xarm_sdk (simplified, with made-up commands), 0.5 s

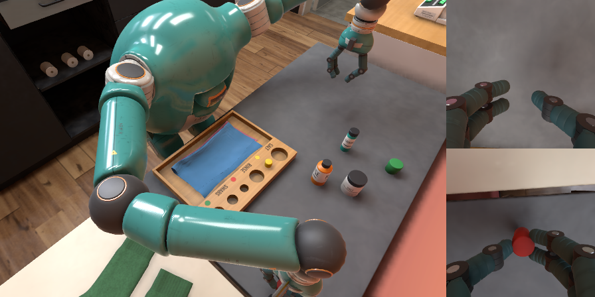R 629 -288 53, 0 -1 -100, -100 1 0, 15, tips 0 -16 144, 12 17 146, -12 16 146. L 419 300 146, 0 0 -100, 100 0 0, 24, tips 0 21 146, 12 -20 147, -12 -20 147. Base. Camera 613 -461 654, -41 46 -79, 74 68 1
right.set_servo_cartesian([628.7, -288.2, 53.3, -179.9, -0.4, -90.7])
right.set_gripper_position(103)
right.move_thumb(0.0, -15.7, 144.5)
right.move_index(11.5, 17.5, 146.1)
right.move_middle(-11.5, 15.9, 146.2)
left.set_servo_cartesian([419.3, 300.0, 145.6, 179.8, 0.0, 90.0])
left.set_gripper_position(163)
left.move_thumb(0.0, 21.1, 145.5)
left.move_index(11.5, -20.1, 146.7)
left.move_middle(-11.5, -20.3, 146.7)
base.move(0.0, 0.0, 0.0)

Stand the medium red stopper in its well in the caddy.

right.set_servo_cartesian([542.0, -232.3, 74.8, -179.9, -0.4, -90.7])
right.set_gripper_position(3)
right.move_thumb(0.0, 6.5, 134.0)
right.move_index(11.5, 0.5, 139.1)
right.move_middle(-11.5, -2.2, 138.7)
left.set_servo_cartesian([419.1, 300.0, 145.7, 179.8, 0.0, 90.0])
left.set_gripper_position(164)
left.move_thumb(0.0, 21.1, 145.0)
left.move_index(11.5, -20.4, 146.2)
left.move_middle(-11.5, -21.1, 146.9)
base.move(-0.1, 0.0, 0.0)
